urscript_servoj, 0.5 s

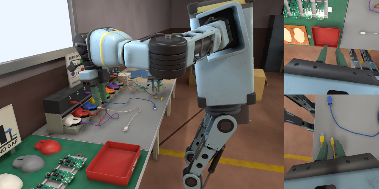R joints 38 59 -53 110 81 -70 -68, 329 -250 60, -12 41 -90, 96 28 0, 26. L joints 81 70 -69 99 87 -102 18, 406 443 247, -14 2 -99, -17 -99 0, 28. Torso joints 508. Base. Camera 83 1078 526, 24 -91 -35, -97 -25 -1
servoj([0.6615, 1.0350, -0.9333, 1.9246, 1.4113, -1.2281, -1.1928]) # right
rq_move(196) # right
servoj([1.4064, 1.2160, -1.1992, 1.7241, 1.5151, -1.7808, 0.3207]) # left
rq_move(191) # left
set_torso([0.508])
set_base([0.000, 0.000, 0.0000])

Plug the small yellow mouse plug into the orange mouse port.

servoj([0.6337, 0.9973, -0.9582, 1.8730, 1.3535, -1.1920, -1.1906]) # right
set_base([0.000, 0.000, -0.0002])
